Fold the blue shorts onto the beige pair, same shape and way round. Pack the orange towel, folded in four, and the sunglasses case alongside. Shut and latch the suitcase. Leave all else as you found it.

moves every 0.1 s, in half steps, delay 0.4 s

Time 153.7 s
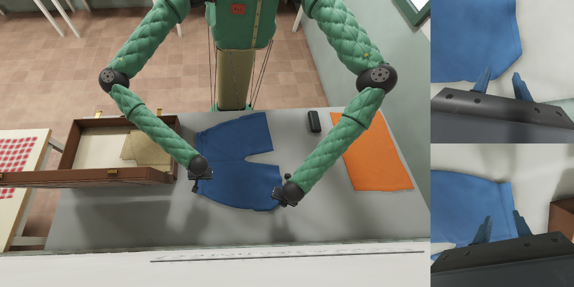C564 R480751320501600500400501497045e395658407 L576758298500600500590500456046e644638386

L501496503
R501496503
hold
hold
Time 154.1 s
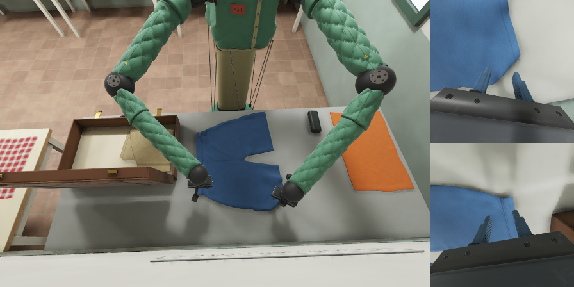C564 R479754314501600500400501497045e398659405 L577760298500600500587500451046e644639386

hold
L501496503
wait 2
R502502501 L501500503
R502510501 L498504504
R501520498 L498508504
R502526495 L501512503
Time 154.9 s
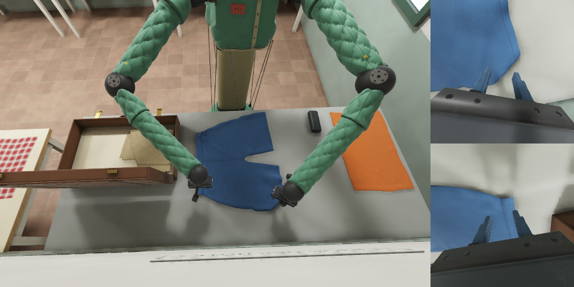C564 R479754314500600500400500497045e398659405 L577760298500600500587500451046e644639386

R503532493 L501514503500498500500
R501534494499500502500e536520483 L498514504
R500534496 L498514504
R502528495 L501514503
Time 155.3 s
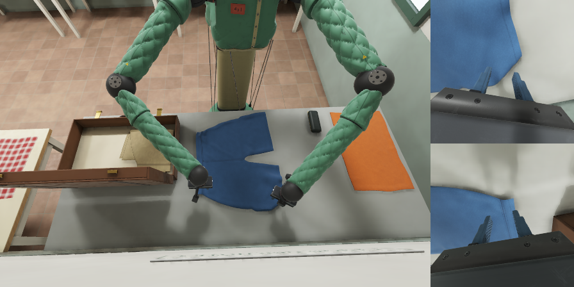C564 R479758314500600500400500497045e400662405 L576762299500600500587500451046e643641386

R503522497 L501508503e473522497
R503512499 L499504502
hold
R499498502 L500498504
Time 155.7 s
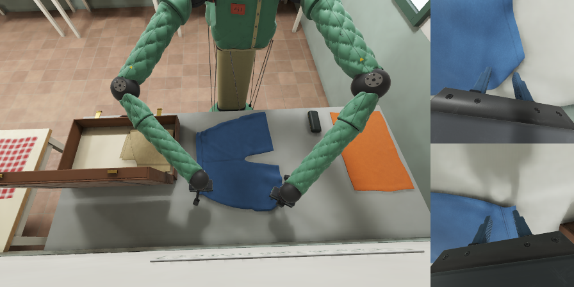C564 R479766312500600500400500497045e404665404 L576766299500600501588500452046e642644386

L501496503498498499500
hold
hold
hold
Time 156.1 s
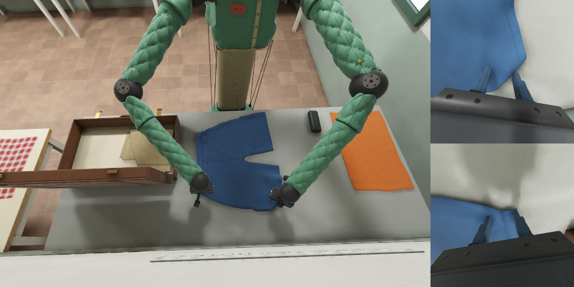C564 R480769311500600500400500497045e404666403 L575767299500600500588500452046e641644385

R503500503 L503498503
L503500503
R502500501 L501502503
R502502501 L501502503
R501502503 L501502503
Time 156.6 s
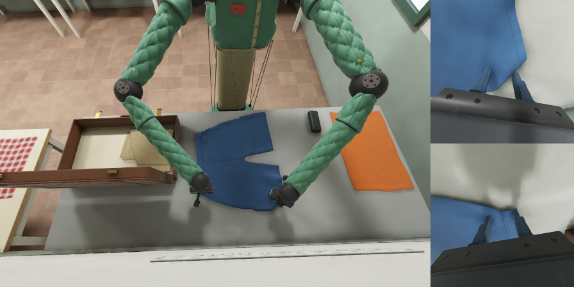C564 R479769311500600500400500497045e405666403 L575767299500600500588500453046e641644385

R501502503500500500492 L501502503500500500494
R504502502
R505502502500500500490 L500496500499500502490
R507502503 L498496499
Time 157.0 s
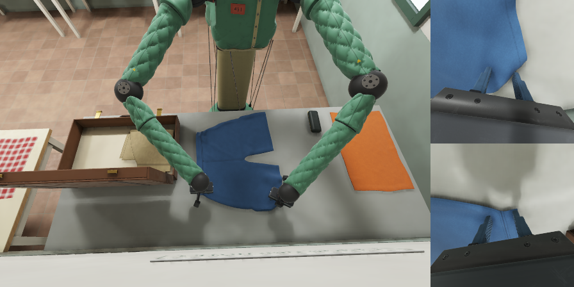C564 R480770311500600500400500497045e405667403 L575769299500600500588500453046e641645385

R507500503500500500497 L498500499500500500494
R507500503 L498502499
R507502503500500500495 L498502499500500500497
R507502503 L497502501
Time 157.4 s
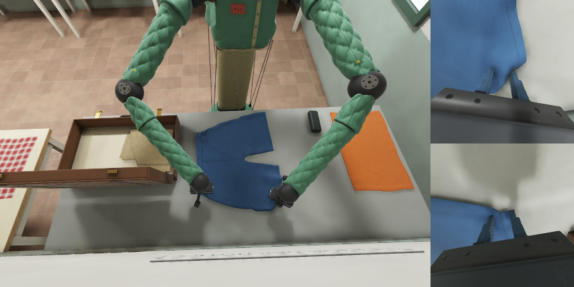C564 R480770311500600500400500497032e406667403 L575769299500600500588500453035e640645386

R507502503500500500495 L497502501500500500494
L498502499
R505502504500500500495 L498504499500500500496
R507502503 L497502501
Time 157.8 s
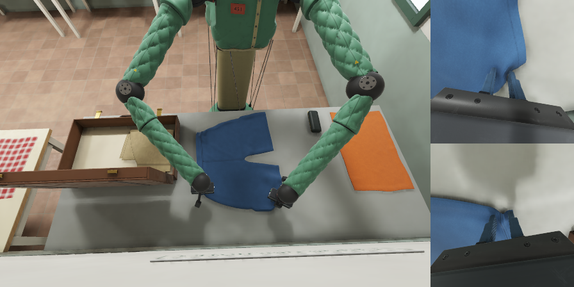C564 R481770311499600500400499497025e406667403 L574770298500600500588500452026e639646385

R507502503500498500495 L497502501500500500493
R507502503 L498502499
R505502502500500500496 L498502499498500499496
R505502502 L496502500
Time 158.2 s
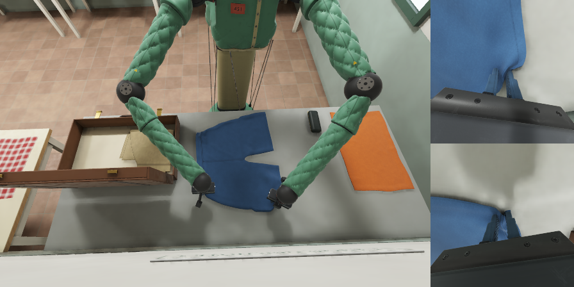C564 R482770311499600500400499497017e407667402 L573770297500600500588500452018e638647385

R507500503500500500494 L496502500499500502497
R507502503500500500494
R507502503498500499495 L497502501
R507500503498500499495 L497502501
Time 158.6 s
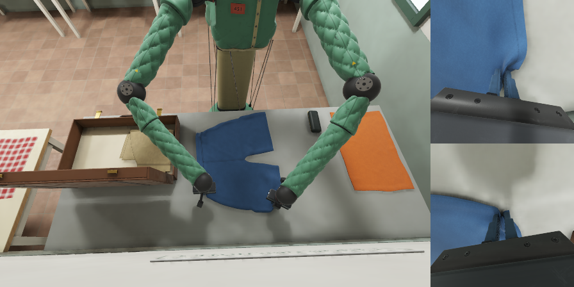C564 R483770311499600500400499497011e408668402 L573770297501600500588500453010e636647385

R505502504500500500495 L497502501
R505502504
L499502502
hold
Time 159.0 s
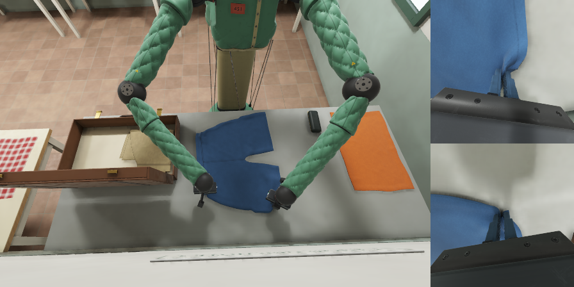C564 R484770311499600500400499497010e408668402 L572770296500600500588500453008e636648385

hold
hold
hold
hold
R501496507 L500494509
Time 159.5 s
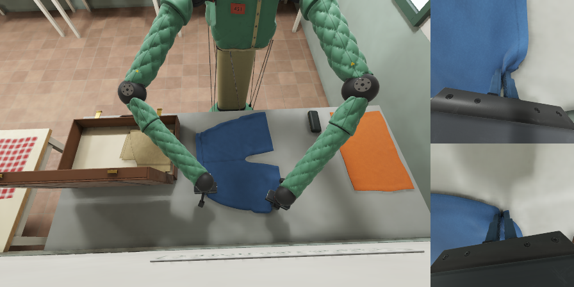C564 R484770311499600500400499497010e408668402 L571770296500600500588500453008e636648385

R501490512 L501488516498500499500
R501482518498500499500 L500476524498498499500
R500474524 L498464532497498501500
R500468529496500498500 L500454538496498500490
R502466529 L501454542496496498500e518474504
R497466530498500499500 L501456542498496499500e513474501
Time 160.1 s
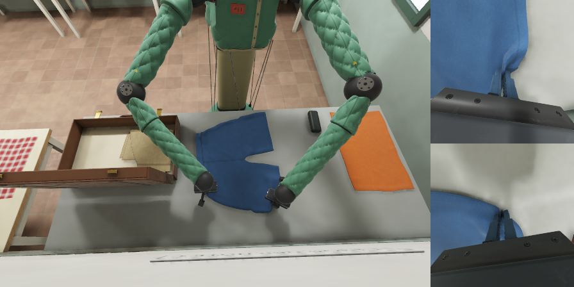C564 R484769313499600499400499497009e406667403 L571768299500600500588500453006e639645385

R500466529496500498500 L499456541497498501500
R498468528496500500500 L500454539497498501500
R500468529496500500500 L499454541496496500500
R500468529496500500500 L499454541496496500500
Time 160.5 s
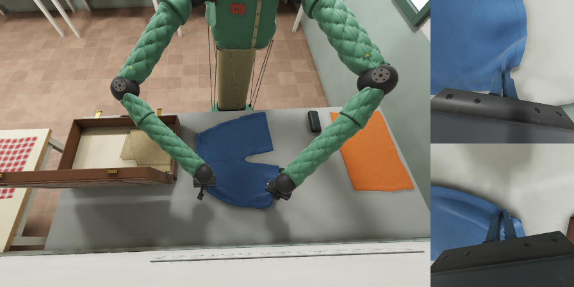C564 R484762319500600497400500497009e399664406 L571759307501600496589498455005e647636386

R499466530496500500500 L501456542496498500500e512476503
R499466530496500500500e489488504 L501454542496498500500
R497468530496500500500 L500454544496496500500
R500468529496500500500 L498456543496496500500
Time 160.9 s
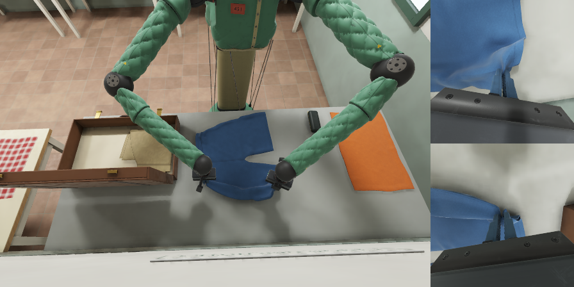C564 R483756325501600493400500497009e393661410 L570750316500600493590497457005e655628389

R499470530496500500500 L499458541496496500500
R501468531496500500500 L498456543496498500500
R499468530494500499500 L500456544496498500500
R499468530494500499500 L500456544496496500500
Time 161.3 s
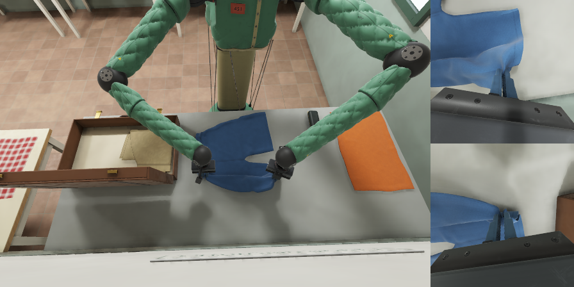C564 R483749331501599490400500497009e388658413 L570740325500599489591495460005e661619392

R499468530496500500500 L499456546496496500500e506480505
R498468532496500500500 L499456546494496499500e508476506
R500470533494500499500 L499460546494496499500e509482509
R500472533494500499500e488494508 L500462548496496500500e511486509
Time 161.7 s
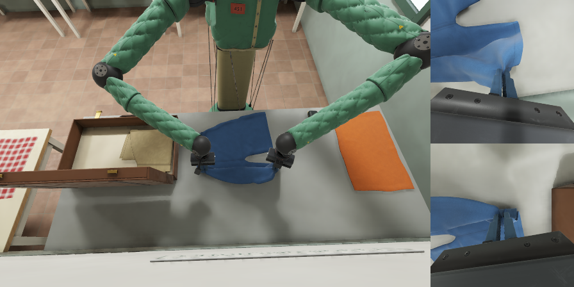C564 R483743337501599485400501497009e383656417 L569731334500599485592494462005e666614395

R499476535496500500500 L500468548496496500500e512492508
R499474535493500501500 L498466548493496501500e512488508
R500484539491500500500 L499478555493496501500e510496507
R500486539491500500500 L500480557491496500500e507498508
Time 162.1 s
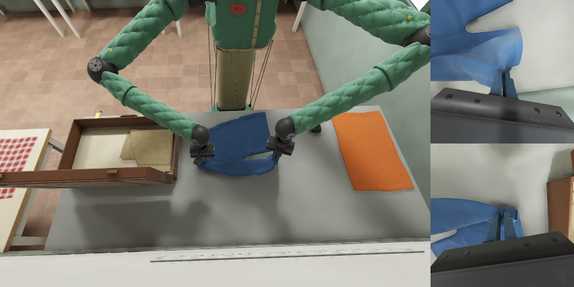C564 R482737344501598481400501497009e378654421 L569723344501598481593492465005e671608398

R500484539491500500500 L498480556491496500500
R499492541491500500500 L498488556491496500500
R500494539491498500500 L497492556491496500500
R499502541491500500500 L499504561491496500500
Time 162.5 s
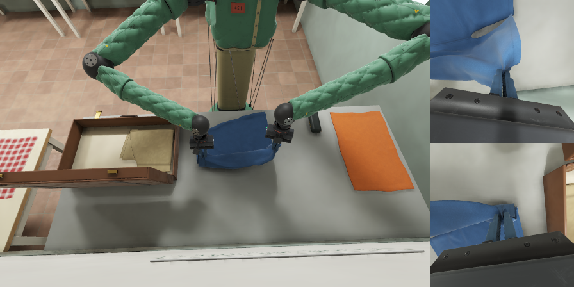C564 R482733352501597475400500497009e373651426 L568717355501597474594491468005e675604401

R499502541491500500500 L499508559491496500500
R500506539491500500500e492504514 L498510556493496501500
R500510539492500499500 L498514556493496501500
R500510538492500499500 L498518552492496503500
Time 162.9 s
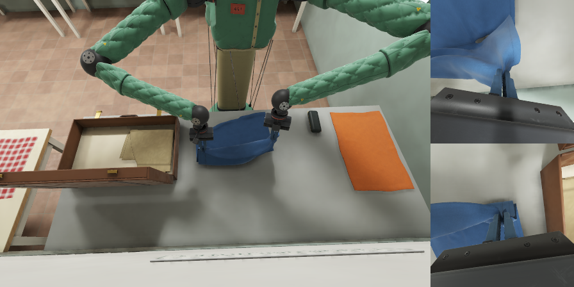C564 R481733360501595468400500497009e369652431 L567716367501595468595489472005e677606403

R499514537493500501500 L501524551491496500500
R499518535493500501500 L500530548493496501500
R500522533493500501500 L499534546493496501500
R500526533492500499500 L499538546493498501500
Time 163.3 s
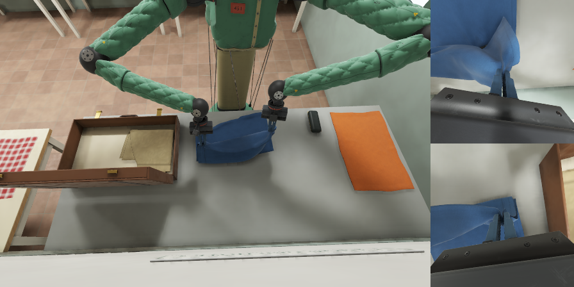C564 R481735369502592462400501497009e367654436 L566719379501592462596489476005e678611403

R499526530492500499500 L500542544491498500500
R499528530493500501500 L500542544491496500500
R502526529493500501500 L500540544493496501500
R502526529494500499500e502516505 L500540539492498503500e496556505
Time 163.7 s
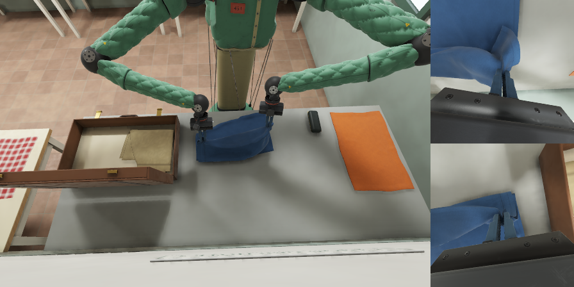C564 R480740376502590457400501497009e365657440 L566727389502590457597488478005e677620402

R500528529494500499500e501514507 L500542539493498501500e510582518
R500528529491500500500e502518510 L501542540493498501500e507582519
R501528527491500500500 L500542538493498501500
R500526524494500499500 L499538535493498501500
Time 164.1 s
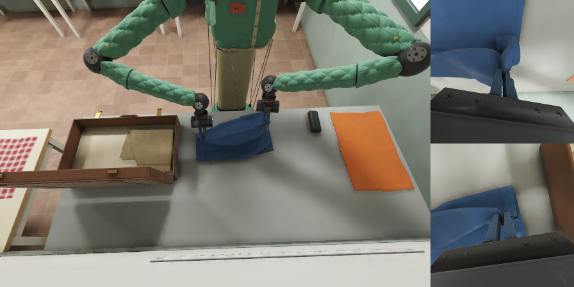C564 R480747382502588452400501497009e364661443 L565737397502588452597488481005e675633401

R499524522496500500500 L499536530493498501500
R499518517496500500500 L501526522495498502500e499538511
R501510512 L502518514e508534517
L503508508e508520512
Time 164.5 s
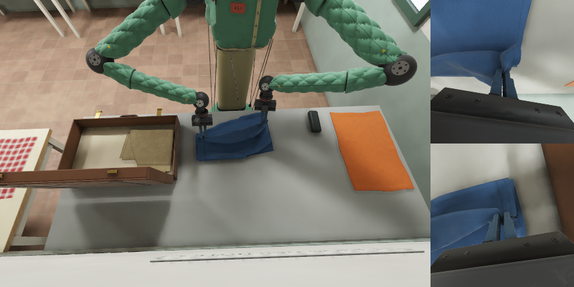C564 R480753387502585447400501497009e364665447 L565746405502585447598488483005e674648404

R503498503
hold
hold
hold
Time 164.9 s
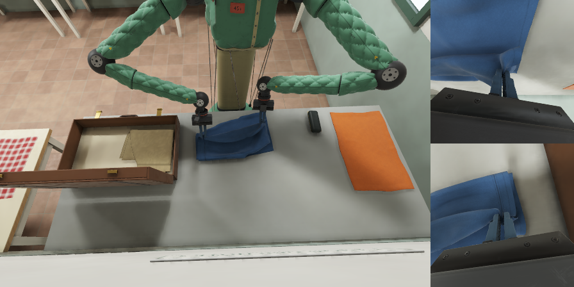C564 R480757389502584446400501497009e364667448 L565751408502584446598488485005e675655407

L501498503
hold
R501500503 L502502505
R499504506497500501500 L500506509499498502500
R499506511495500502500 L500514513
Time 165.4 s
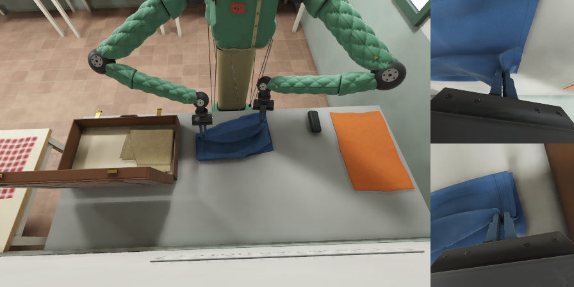C564 R480757389502584446400501497009e364667448 L565751408502584446598488484005e675655407

R499508513 L499518517497496501500
R498512514496500500500 L499524522497496503500
R499516517494500499500 L498526523497496503500
R500514520493498501500 L500526524e502540519
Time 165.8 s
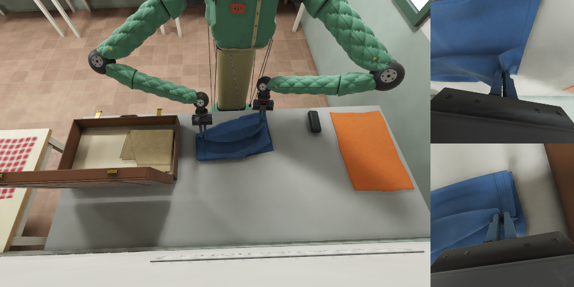C564 R479758390502583444400500497009e364668449 L565753410501584445598489485005e674658407

R499514517493498501500 L501526527499498502500e513550534
R499512517496500500500 L503524523497498501500e510544531
R500510515496500500500 L502522521e501530516
R501508512 L501516518e496516505
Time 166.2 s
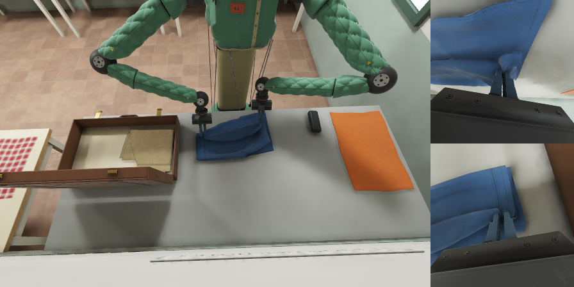C564 R479761393502581441400500497009e364671451 L564759414502583444599490488005e673666410

R500506509 L500508513e496506500
L501504507e498502499
Le498500499
hold
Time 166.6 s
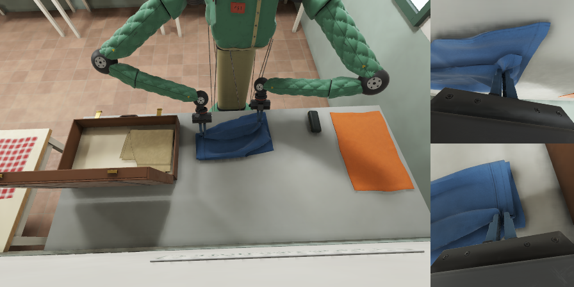C564 R478764396502579439400500496009e364672453 L564764418502582443599490489005e674673414

hold
hold
hold
R500496504498502499515 L504498506497500501519
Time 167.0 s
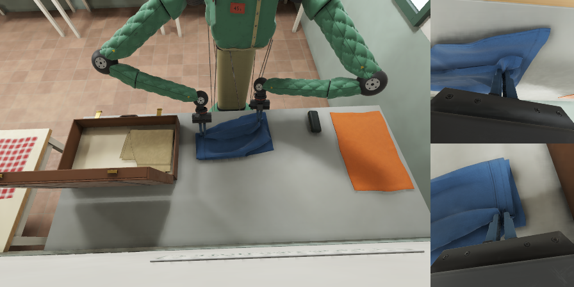C564 R478765397502579439400500496009e364673454 L564764419502582443599490489005e674674414

R497496507498502499523 L507498508497500501527
R498494510 L508496510
R498490510500500500514 L506490511502500501519
R499480513506500501500e497484492 L503480512506500501500
R500466513513500501506e495474487 L501468512511500501506
R507450510519500502500e496468480 L499452508517500501500
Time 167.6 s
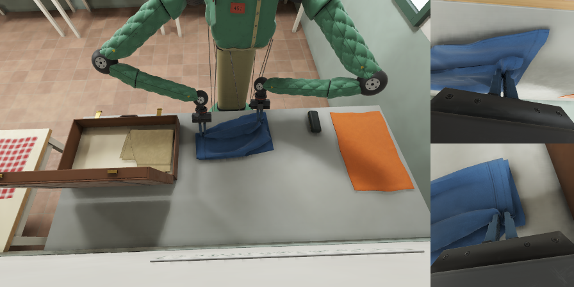C564 R478765398502579438400500497031e363673455 L565764420502581442599490489028e675674415

R514436504524500500508e502466472 L497438503522500501508
R531430494529500500500e513470451 L494434489524500500500
R549432485532500502508e530480430 L490434474526500501508
R562438475532500502500e547488416 L487438457530500503500
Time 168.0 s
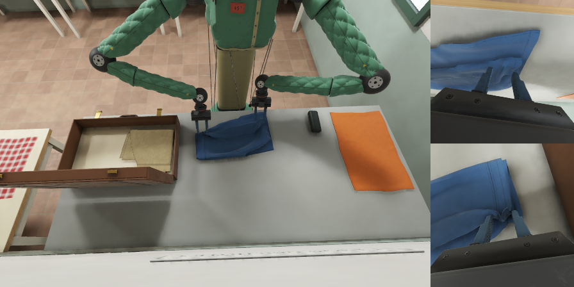C564 R477759400501582443400500497042e362667453 L565759422501585447599491488042e677669414

R569450470532500502508e557494409 L485450445532500502508
R572464467532500502500e566500407 L485464436532500502500
R570476468532500502504e568502414 L487478437530500501504
R558484474529500500500 L491486448526500501500
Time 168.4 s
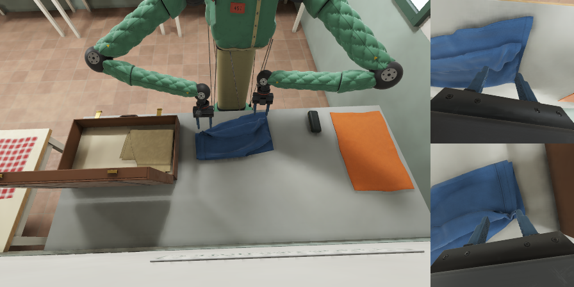C564 R485745397501593462400500498058e367663441 L563745418501593464599494487058e680655410

R542492484524500500500 L494492464522500501500
R521496497513500501500 L498496486
hold
R500498504500500500500
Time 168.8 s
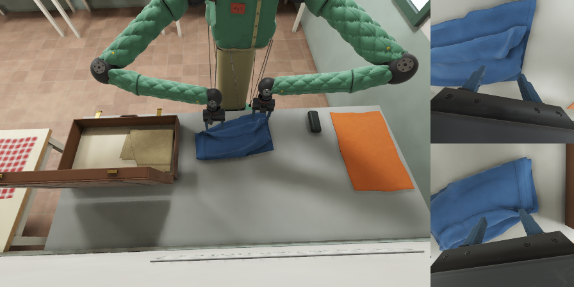C564 R499739390500599486400500498070e380663424 L560739404500599487599498486070e679644406

R499498502 L499498502
R500498500
hold
R500500500 L502500501
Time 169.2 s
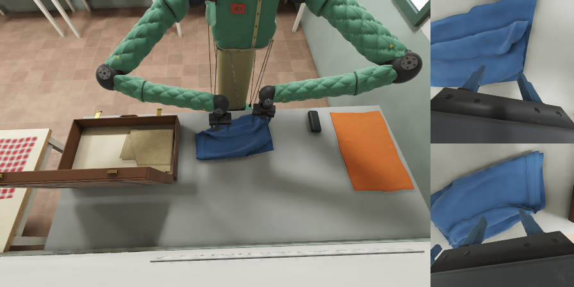C564 R503738389500600494400500498070e383663421 L559738401500600494599499486070e678643406

L502500501
R499498502
hold
hold
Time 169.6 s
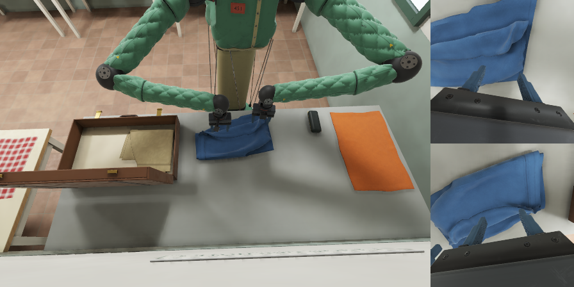C564 R503738388500600494400500497070e383663421 L559738401500600494599499486070e678643406

hold
R502504501 L497504497502498501500
R505510498502498501500 L493510492502496501500
R506516496 L487518485502492501500
R507524494502496501500 L485524480502490501500
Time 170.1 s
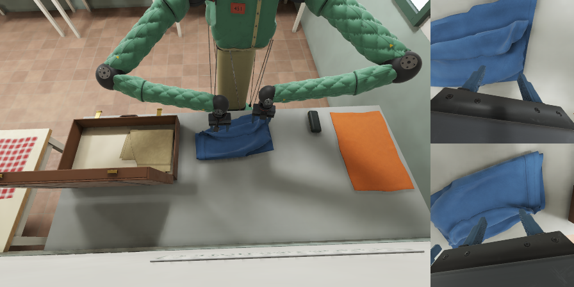C564 R503738388500600494400500498070e382663421 L559739401500600494599499486070e678643406

R507530494503494499500 L483530479503488499500
R509534495504496500500 L482534481504488500500
R509536495504496500500 L484536482504486502500
R506536496503494499500 L488538483504486502500
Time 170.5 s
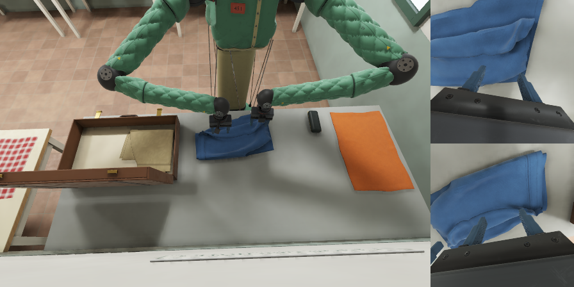C564 R504743387500600496400499496070e384665420 L557743397500600496600500491070e675646404

R503538497502496501500e515512491 L488540488504488502500
R503540497502496501500 L490540493502490501500
R502544495 L494542495500494500500
R502546496 L493546497e477524494
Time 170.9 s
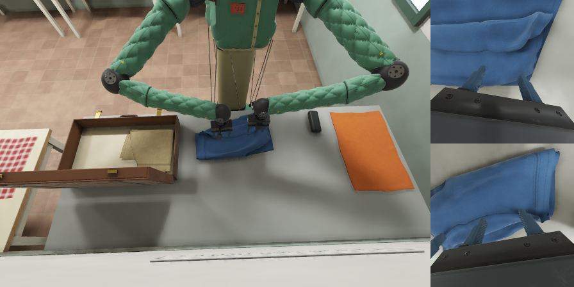C564 R505751385500600499400500492070e387669419 L553751392500600499600500501070e671652403

R501544503 L495544502
R499542511 L499540513
R499528522 L501528527
R501512531 L500512538
